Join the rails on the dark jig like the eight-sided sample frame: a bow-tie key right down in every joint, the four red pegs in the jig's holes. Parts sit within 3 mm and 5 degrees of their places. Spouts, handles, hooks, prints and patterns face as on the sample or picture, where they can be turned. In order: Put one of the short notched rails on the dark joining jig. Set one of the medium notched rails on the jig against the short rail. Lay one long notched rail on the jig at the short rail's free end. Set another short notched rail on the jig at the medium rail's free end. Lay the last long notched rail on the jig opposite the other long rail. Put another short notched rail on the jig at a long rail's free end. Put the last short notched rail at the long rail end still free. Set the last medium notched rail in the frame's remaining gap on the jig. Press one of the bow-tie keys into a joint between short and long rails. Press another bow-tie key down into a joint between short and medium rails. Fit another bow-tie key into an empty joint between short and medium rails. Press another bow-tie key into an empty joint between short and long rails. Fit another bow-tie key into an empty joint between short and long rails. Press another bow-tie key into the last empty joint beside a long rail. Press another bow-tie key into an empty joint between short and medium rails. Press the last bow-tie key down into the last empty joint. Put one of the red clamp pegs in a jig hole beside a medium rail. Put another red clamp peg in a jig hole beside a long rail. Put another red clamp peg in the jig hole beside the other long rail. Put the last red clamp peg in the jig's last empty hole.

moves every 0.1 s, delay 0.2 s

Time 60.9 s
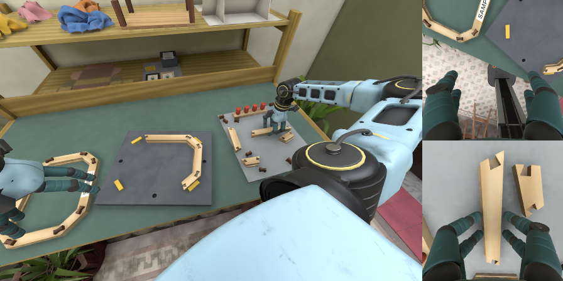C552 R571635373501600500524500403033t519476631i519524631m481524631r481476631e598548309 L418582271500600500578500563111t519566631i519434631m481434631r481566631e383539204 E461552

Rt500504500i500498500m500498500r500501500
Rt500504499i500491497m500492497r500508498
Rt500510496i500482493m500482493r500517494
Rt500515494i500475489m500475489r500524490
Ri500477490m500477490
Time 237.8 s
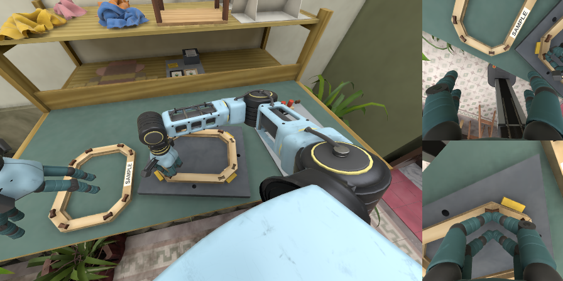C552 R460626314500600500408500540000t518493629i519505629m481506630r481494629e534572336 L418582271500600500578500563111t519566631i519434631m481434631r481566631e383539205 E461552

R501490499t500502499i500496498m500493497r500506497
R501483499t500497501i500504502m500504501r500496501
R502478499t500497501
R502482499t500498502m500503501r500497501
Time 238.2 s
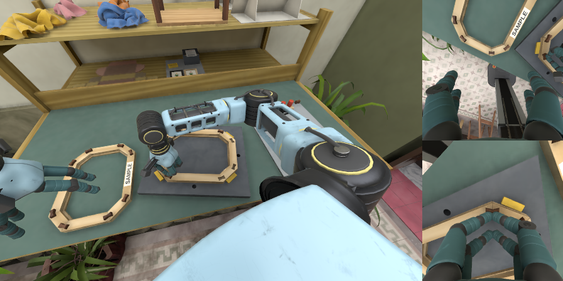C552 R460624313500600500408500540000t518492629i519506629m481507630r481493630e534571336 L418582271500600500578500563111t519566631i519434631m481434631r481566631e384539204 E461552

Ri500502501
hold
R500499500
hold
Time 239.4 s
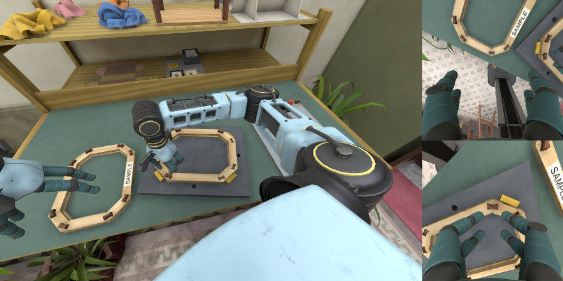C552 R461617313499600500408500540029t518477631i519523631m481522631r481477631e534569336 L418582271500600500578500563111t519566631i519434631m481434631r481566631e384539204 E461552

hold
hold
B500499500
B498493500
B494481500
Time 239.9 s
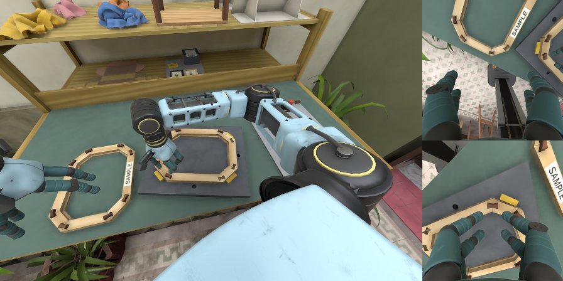C552 R461616314500600500408500540030t518477631i519523631m481523631r481477631e534569336 L418582271500600500578500563111t519566631i519434631m481434631r481566631e384539204 E461552

B490467500
B487456500
B485448500
B484443500
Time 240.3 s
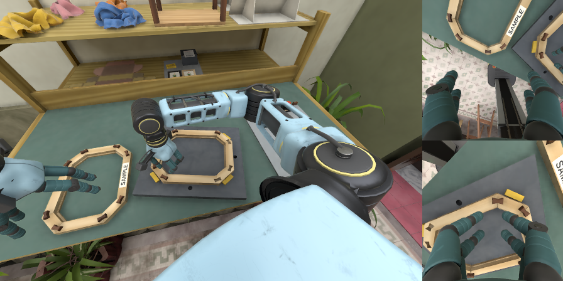C552 R462616314500600500408500540030t518477631i519523631m481523631r481477631e539569339 L420582272500600500578500563111t519566631i519434631m481434631r481566631e388539207 E461552

B483442500
B484445500
B485451500
B488460500
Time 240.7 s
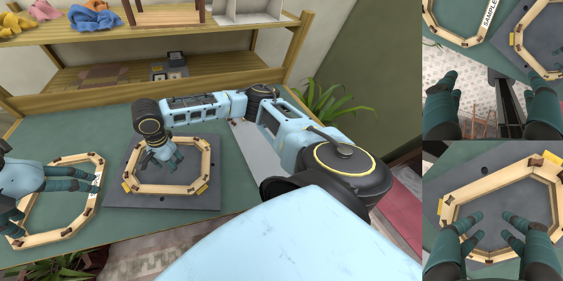C552 R461616313500600500408500540030t518477631i519523631m481523631r481477631e536569337 L418582271500600500578500563111t519566631i519434631m481434631r481566631e386539205 E461552

B492471500
B496484500
hold
hold
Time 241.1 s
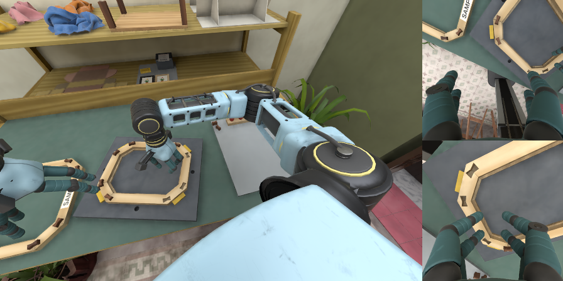C552 R460616313499600499408499540030t518477631i519523631m481523631r481477631e532569336 L418581271499600500578501563111t519566631i519434631m481434631r481566631e382539204 E461552

R499499497
hold
hold
hold
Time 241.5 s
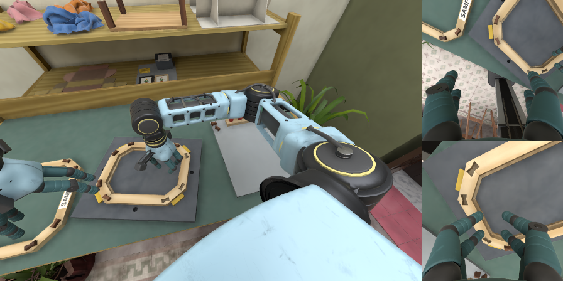C552 R461616314500600500408500540030t518477631i519523631m481523631r481477631e535569337 L419582271500600500578500563111t519566631i519434631m481434631r481566631e384539205 E461552

hold
hold
hold
hold
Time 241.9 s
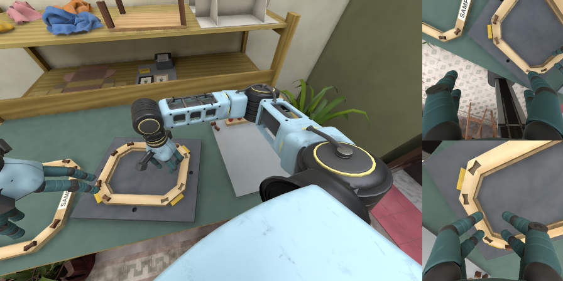C552 R461616313500600500408500540030t518477631i519523631m481523631r481477631e533569336 L418582271500600500578500563111t519566631i519434631m481434631r481566631e383539204 E461552

hold
R504500504500499500500
R507500510500497500500
R514500524500492500500
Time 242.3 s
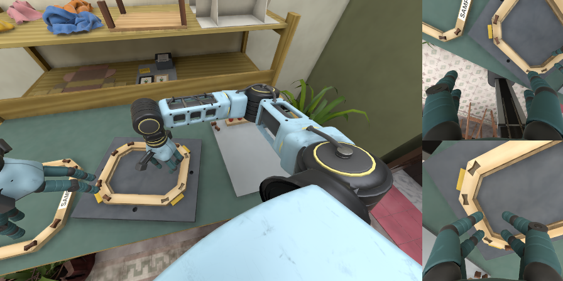C552 R461616313500600500408500539030t518477631i519523631m481523631r481477631e534569336 L418582271500600500578500563111t519566631i519434631m481434631r481566631e383539204 E461552

R521500538500488500500
R527501549500485500500
R530501554501484500500
R531501556501483500500
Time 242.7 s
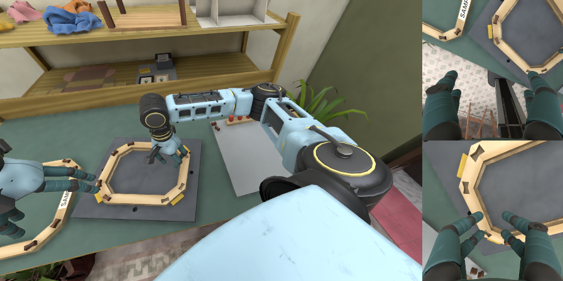C552 R466616323500600499405500530030t518477631i519523631m481523631r481477631e543567337 L418582271500600500578500563111t519566631i519434631m481434631r481566631e384539204 E461552

R531501557501483500500
R531501556501482500500
R531501556501482500500
R531501556501482500500
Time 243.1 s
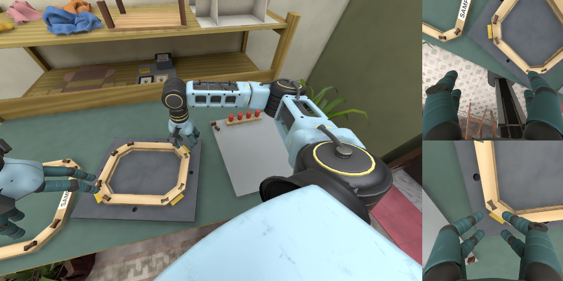C552 R476617342499600499401499511030t518477631i519523631m481523631r481477631e553565337 L418582271500600500578500563111t519566631i519434631m481434631r481566631e383539204 E461552

R531500557501483499500e511492499
R530500556501483499500e508492499
R530501556501483500500
R529505554501483500500
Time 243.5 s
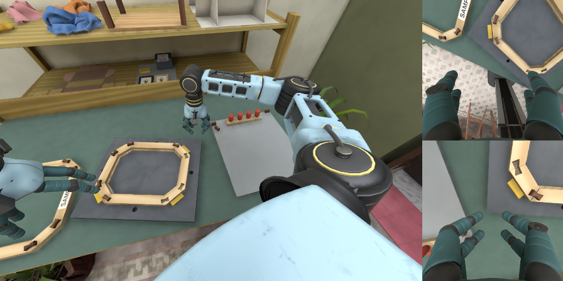C552 R486617362500600499401500489030t518477631i519523631m481523631r481477631e559562336 L418582271500600500578500563111t519566631i519434631m481434631r481566631e383539204 E461552

R528510551501484500500
R523518542501486500500
R517524531501489499500
R510521519
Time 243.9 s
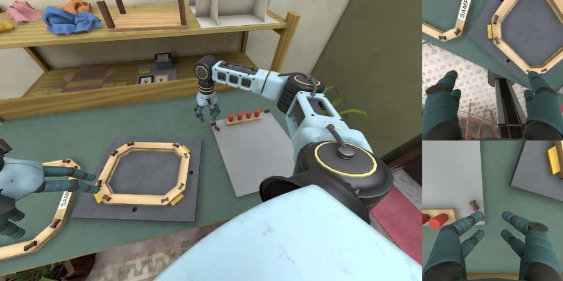C552 R496620381499600499405499470030t518477631i519523631m481523631r481477631e558563336 L418582271500600500578500563111t519566631i519434631m481434631r481566631e383539204 E461552

R505515509
R501507503501499500500
hold
hold
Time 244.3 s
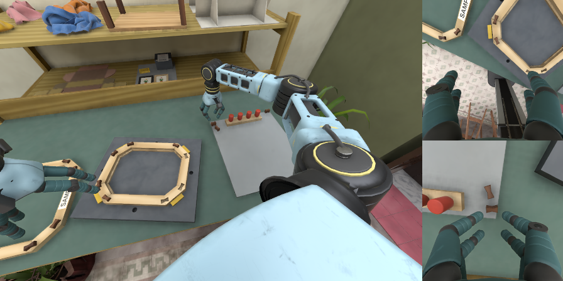C552 R500627388500600499407500463030t518477631i519523631m481523631r481477631e556565336 L418582271500600500578500563111t519566631i519434631m481434631r481566631e383539204 E461552

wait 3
R500499498
hold
R500499498
hold
hold
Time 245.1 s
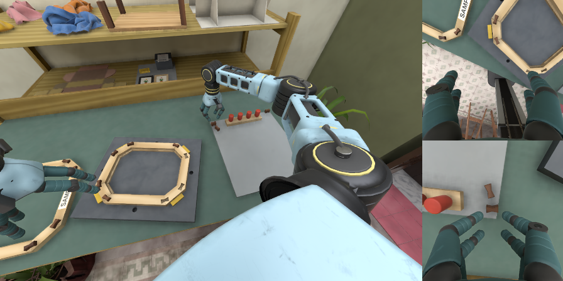C552 R499627388500600500407500463030t518477631i519523631m481523631r481477631e556565336 L418582271500600500578500563111t519566631i519434631m481434631r481566631e383539204 E461552

R500505498
R500511498
R500516499
R500518499
R500514499501500500500
R500509498
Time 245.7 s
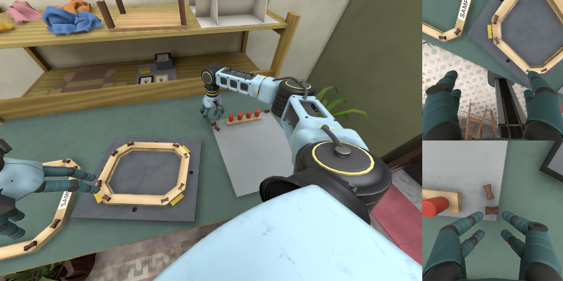C552 R499631388500600499407500463030t518477631i519523631m481523631r481477631e555566336 L418582271500600500578500563111t519566631i519434631m481434631r481566631e383539204 E461552

hold
hold
R500500499
hold
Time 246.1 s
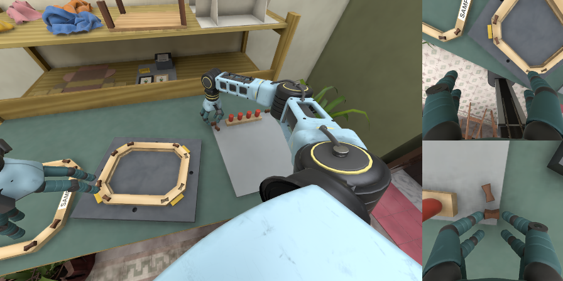C552 R499634388500600500407500463030t518477631i519523631m481523631r481477631e555567336 L418582271500600500578500563111t519566631i519434631m481434631r481566631e383539204 E461552

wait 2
Rt500505500i500495500m500495500r500504500
hold
Rt500505500i500495500m500495500r500504500
Rt500501500i500499500m500495500r500504500
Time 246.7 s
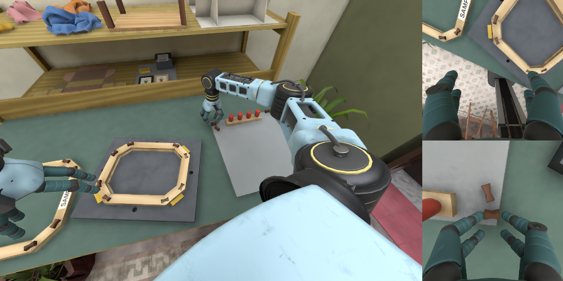C552 R499635388500600500407500463023t518481631i519520631m481520631r481480631e555567336 L418582271500600500578500563111t519566631i519434631m481434631r481566631e383539204 E461552

Rm500496500r500504500
Rr500504500
Rt500507498i500490497m500493498r500506498
Rt500513495i500482493m500486493r500514494
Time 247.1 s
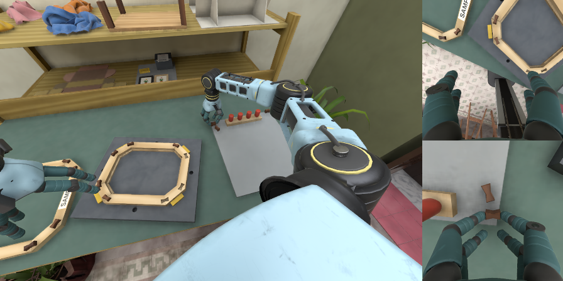C552 R499635388500600500407500463023t518481632i519520631m481515631r481484631e555567336 L418582271500600500578500563111t519566631i519434631m481434631r481566631e383539204 E461552

Rt500516493i500476490m500481490r500519491
Rt500515494r500514493
Ri500475490m500489495r500511495
R501498499
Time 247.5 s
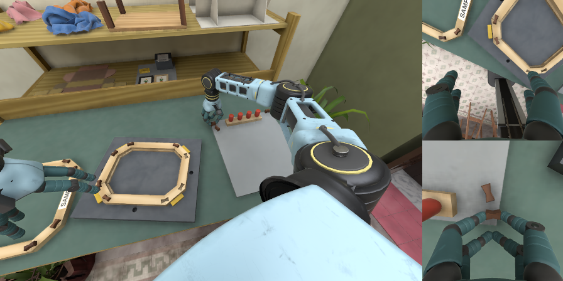C552 R499635388500600500407500463019t518484630i519519631m481505626r481494627e555567336 L418582271500600500578500563111t519566631i519434631m481434631r481566631e383539204 E461552

R500494498
R500488496
R496476490
R492460480
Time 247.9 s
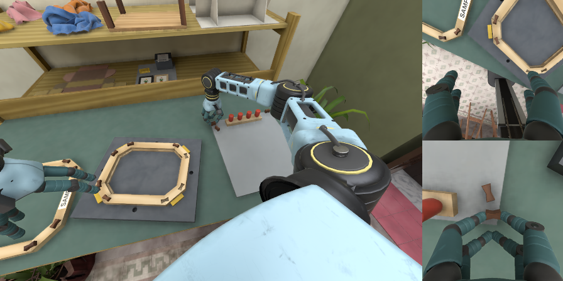C552 R499633388500600500407500463019t518484630i519519631m481505627r481494627e555567336 L418582271500600500578500563111t519566631i519434631m481434631r481566631e383539204 E461552

R488453469e512484500
R484459460e510486500
R482473455e506491500
R481486454
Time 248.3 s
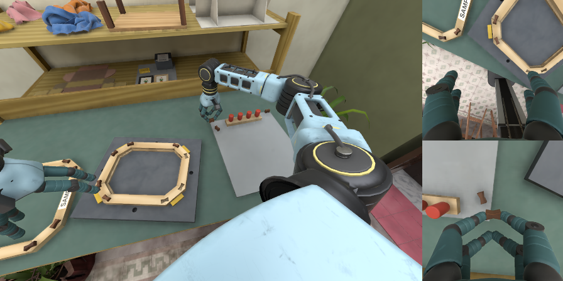C552 R495620379500600501407500463019t518484630i519519631m481505627r481494627e559562336 L418582271500600500578500563111t519566631i519434631m481434631r481566631e383539204 E461552

R480494453
R480498453
R480500452
R480500452
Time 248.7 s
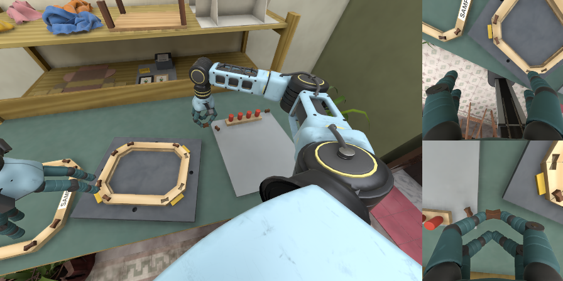C552 R489616364500600501407501463019t518484630i519519631m481505627r481494627e560562336 L418582271500600500578500563111t519566631i519434631m481434631r481566631e383539204 E461552

R480500452
R480499453
R481500453
R481500453
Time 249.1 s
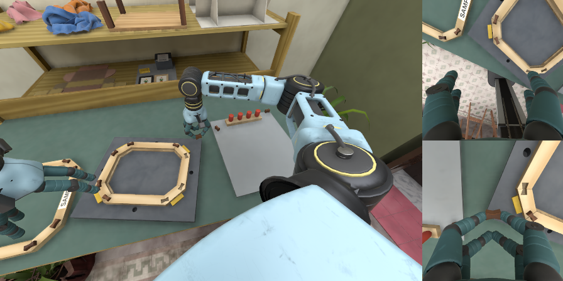C552 R482616348500600501407501463019t518484630i519519631m481505627r481494627e558563336 L418582271500600500578500563111t519566631i519434631m481434631r481566631e383539204 E461552

R481500454499501500500e480503503
R480499454
R480499454
R481499453
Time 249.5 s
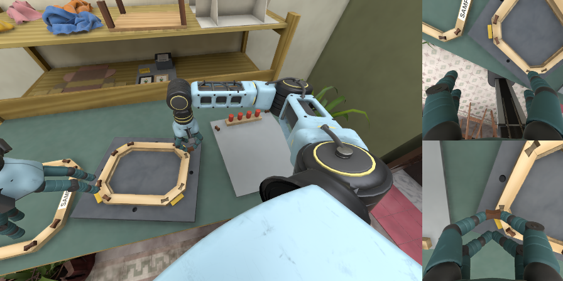C552 R475616332500600501407501464019t518484630i519519631m481505627r481494627e551565337 L418582271500600500578500563111t519566631i519434631m481434631r481566631e383539204 E461552

R481500453
R481500453
R481500453
R481499454
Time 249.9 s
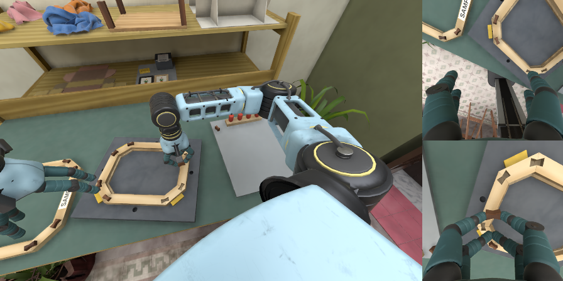C552 R468616316500600500407501464019t518484630i519519631m481505627r481494627e541567337 L418582271500600500578500563111t519566631i519434631m481434631r481566631e383539204 E461552

R481501455500500501500
R482504456
R484510461e469506492
R488518469
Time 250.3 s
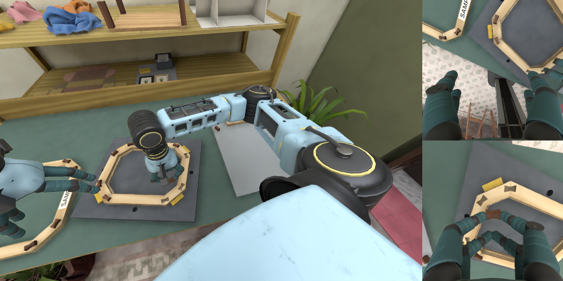C552 R462617301500600501407500464019t518484630i519519631m481505627r481494627e529570335 L418582271500600500578500563111t519566631i519434631m481434631r481566631e384539204 E461552

R492520479
R496516488t500514495i500475488
R499509494
hold
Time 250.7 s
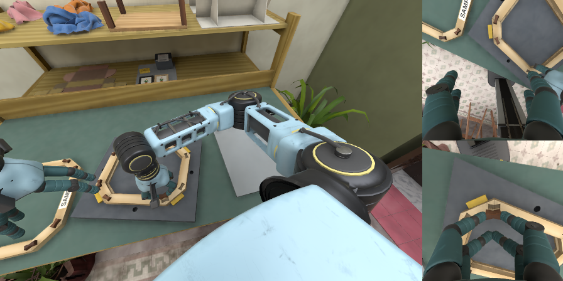C552 R458623292500600501407500464019t518484630i519519631m481505627r481494627e522573333 L418582271500600500578500563111t519566631i519434631m481434631r481566631e384539205 E461552

hold
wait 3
R502500500
hold
R502500500
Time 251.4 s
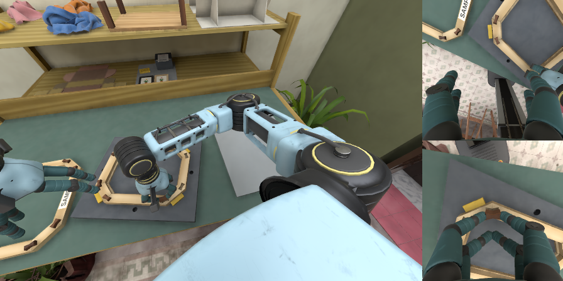C552 R458624292500600500407500464019t518483631i519518631m481505627r481494627e522573333 L418582271500600500578500563111t519566631i519434631m481434631r481566631e384539204 E461552

hold
hold
R501503501
R502506501
R502507501
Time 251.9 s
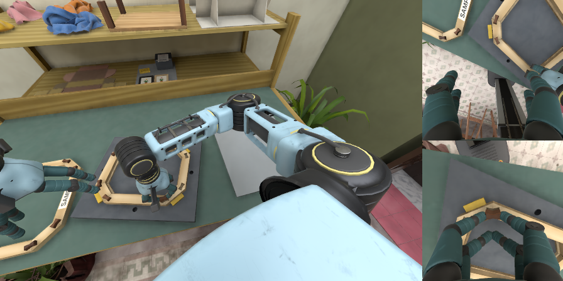C552 R458624292500600500407500464019t518483631i519518631m481505627r481494627e523573333 L418582271500600500578500563111t519566631i519434631m481434631r481566631e384539205 E461552

R501506500
R501506500
R501506500
R501506500
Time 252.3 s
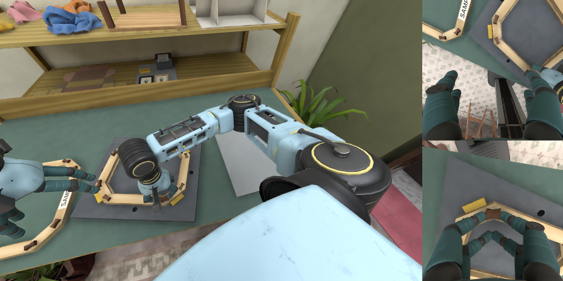C552 R458627292500600500407500464019t518483631i519518631m481505627r481494627e523574332 L418582271500600500578500563111t519566631i519434631m481434631r481566631e384539204 E461552

R501507500
R501507500
hold
hold
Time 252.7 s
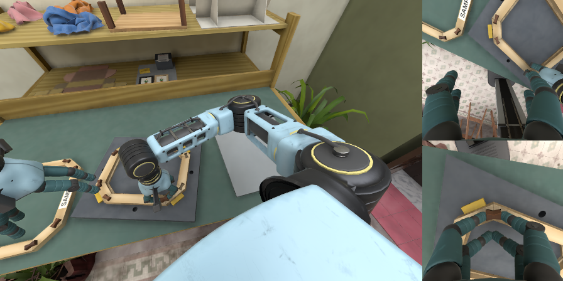C552 R458629292500600500407500464019t518483630i519519631m481505627r481494627e523575333 L418582271500600500578500563111t519566631i519434631m481434631r481566631e383539205 E461552

hold
Rt500507498i500487496m500495498r500505498
R501500500t501500500i500499500m500501500r500501500
R501499500t500498500i500502500m500502500r500498500
R501497499t500496500i500504500m500504500r500496500
R501490499
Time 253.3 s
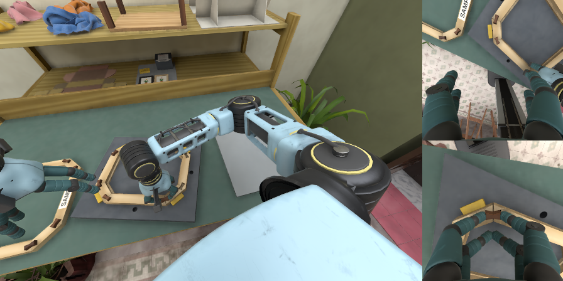C552 R458628292500600500407500464021t519482631i519519631m481506628r481493628e523575332 L418582271500600500578500563111t519566631i519434631m481434631r481566631e383539205 E461552

R501484499
R501486499i500499500m500508502r500493502
Rm500510503r500491502
Ri500499500m500510503r500491502
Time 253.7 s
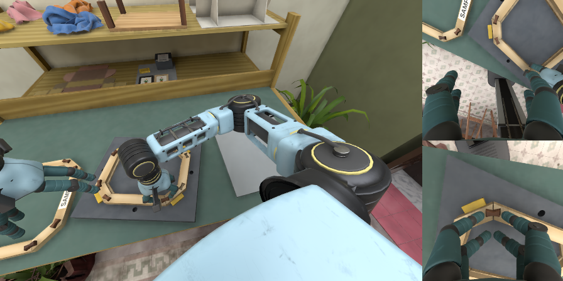C552 R458625292500600500407500464028t519479631i519523631m481510628r481489628e523574333 L418582271500600500578500563111t519566631i519434631m481434631r481566631e384539204 E461552

Rr500494502
Rm500504501
Rr500498501
Rt500504500i500495500m500496500r500504500
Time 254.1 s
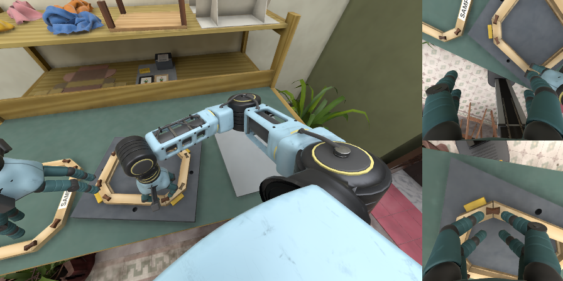C552 R458624292500600500407500464027t519479631i519522631m481520631r481480631e523573333 L418582271500600500578500563111t519566631i519434631m481434631r481566631e384539204 E461552

R501499499
R501498499t500504500r500505500
Rt500504500i500495500m500496500r500504500
R501499499t500504500m500496500r500504500
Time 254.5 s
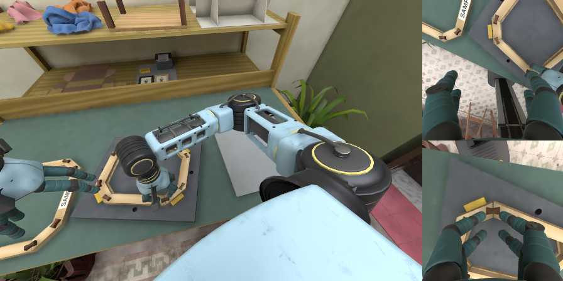C552 R458624292500600500407500464019t519483631i519517631m481517631r481483631e523573333 L418582271500600500578500563111t519566631i519434631m481434631r481566631e384539204 E461552

Rt500504500i500495500m500496500r500504500
Rt500504500i500495500m500496500r500504500
Rt500502500i500498500m500498500r500502500
Rt500503499i500495498m500495498r500505498
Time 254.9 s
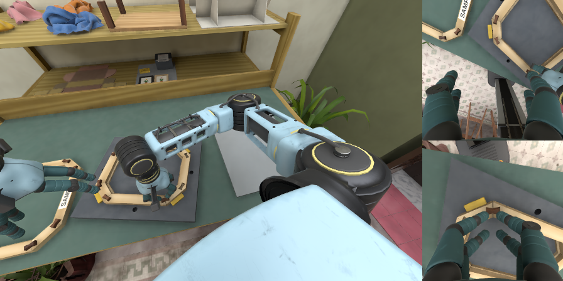C552 R458624292500600500407500464008t519487631i519512631m481513631r481488631e523573333 L418582271500600500578500563111t519566631i519434631m481434631r481566631e384539204 E461552

R501500500t500502500i500498500m500498500r500502500
Rt500503499i500495498m500496498r500505498
Rt500506497i500490496m500491496r500510496
R501502499t500501500i500499500m500499500r500501500
R501504499t500503499i500495498m500495498r500505498
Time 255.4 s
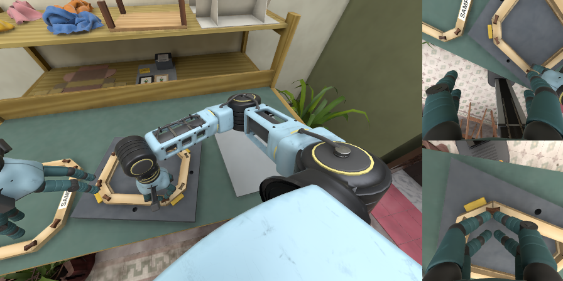C552 R458624292500600500407500464000t519491630i519508630m481508629r481492630e523573333 L418582271500600500578500563111t519566631i519434631m481434631r481566631e384539204 E461552

R501506499t500500501i500500501m500499500r500500501
R501506500t500499501m500501501
R501507500t500501500i500499500m500499500r500502500
R501507500t500499501i500503501m500502502r500497501
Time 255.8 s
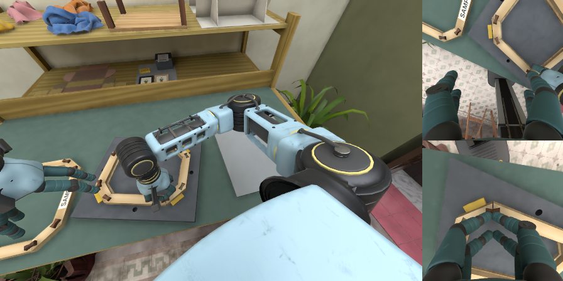C552 R458625292500600500407500464000t519492630i519506630m481507629r481493630e523574332 L418582271500600500578500563111t519566631i519434631m481434631r481566631e384539204 E461552

R501507500r500497501
R500508500t500498501
R500509500i500504501
R500511500t500497502i500504502
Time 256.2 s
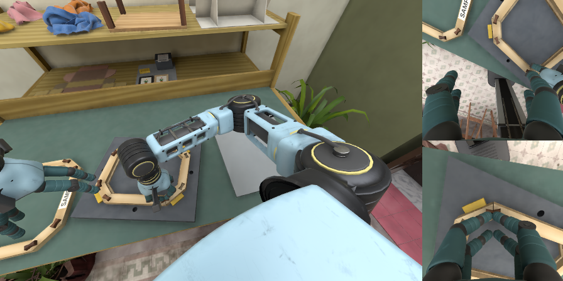C552 R458626292500600500407500464000t519492630i519507630m481509631r481491631e523575333 L418582271500600500578500563111t519566631i519434631m481434631r481566631e383539205 E461552

R500512500i500505502
R500500500500500500500t500496503i500505503
Ri500506503
Rt500495503
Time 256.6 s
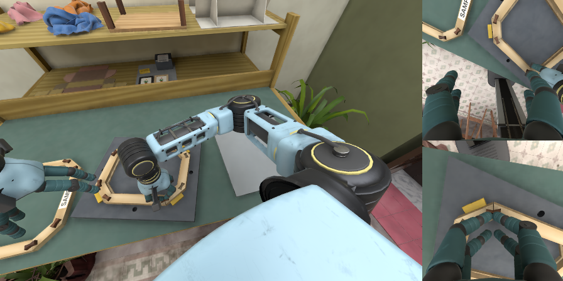C552 R458627293500600500407500463000t519492630i519507629m481510631r481491631e522575333 L418582271500600500578500563111t519566631i519434631m481434631r481566631e383539205 E461552

Ri500505502
hold
Ri500501500
R501500500i500498499
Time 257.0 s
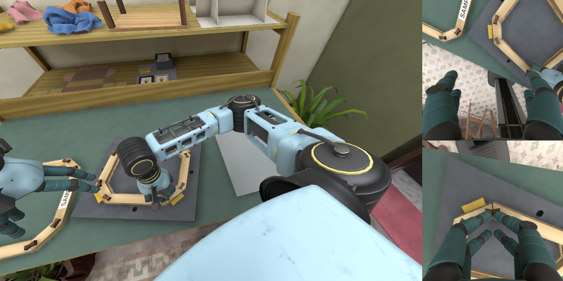C552 R458626292500600499407500463005t519491631i519512632m481510631r481491631e523574333 L418582271500600500578500563111t519566631i519434631m481434631r481566631e384539205 E461552

R501495500t500496501i500497499
R501489500
R502481499t500499500
R502478499t500502499
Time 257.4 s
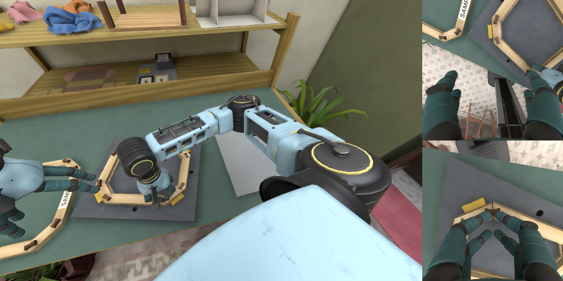C552 R458625292500600500407500463007t519488632i519511632m481510631r481491631e523574333 L418582271500600500578500563111t519566631i519434631m481434631r481566631e384539205 E461552

R502482499t500503499
R502489499
R501495499
hold
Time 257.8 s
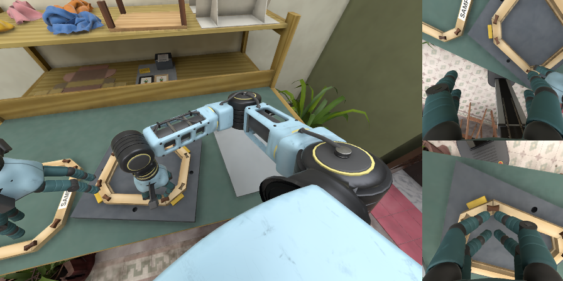C552 R458619292500600500407500463004t519489632i519510631m481510631r481491631e522572333 L418582271500600500578500563111t519566631i519434631m481434631r481566631e384539205 E461552

hold
R503499504500502500500t500498500i500502500m500502500r500498500
R507499510500505500500t500487500i500513500m500513500r500486500
R515499522500510500500
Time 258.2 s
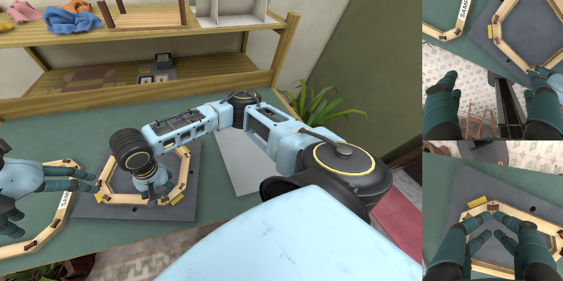C552 R458618292500600500407500464004t519490631i519510631m481510631r481491631e522571333 L418582271500600500578500563111t519566631i519434631m481434631r481566631e384539204 E461552

R523499534500515500500r500490500
R529499544500519500500
R532500550501522500500
R533500552501523500500
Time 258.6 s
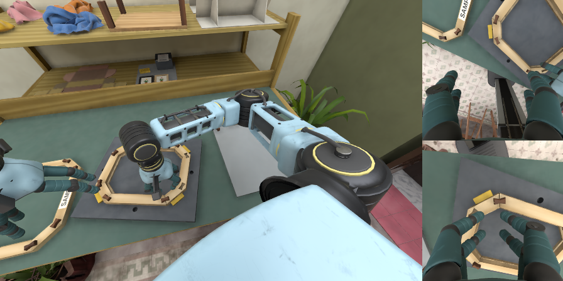C552 R463618300500600500403500476028t519478631i519522631m481522632r481478631e533571336 L418582271500600500578500563111t519566631i519434631m481434631r481566631e384539205 E461552

R533500552501523500500
R532499552500522500500
R532500551500522500500e541489496
R532499552501523499500e537486496
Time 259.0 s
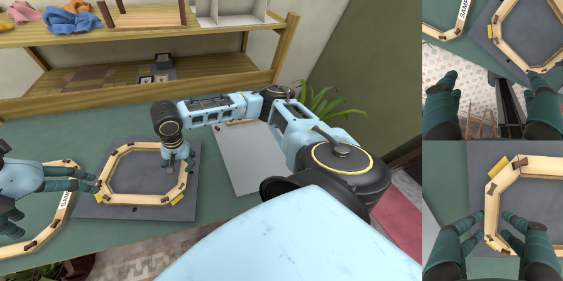C552 R474618318499600500400499503030t519477631i519523631m481523632r481477631e550568337 L418582271500600500578500563111t519566631i519434631m481434631r481566631e383539204 E461552

R533499552501523499500
R533499552501523499500
R533499551500522500500
R532500551501522500500
